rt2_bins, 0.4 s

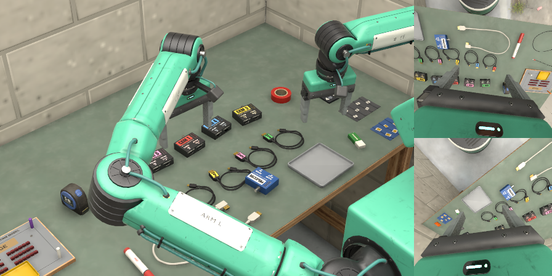R 499 -155 248, 10 -5 -99, 37 93 -1, 89. L 615 164 276, 0 0 -100, 0 100 0, 110. Camera -372 839 1209, 63 -47 -62, -61 -79 -2

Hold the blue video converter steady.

0 150 154 103 121 114 74 49 128 128 128 128 128 128 0
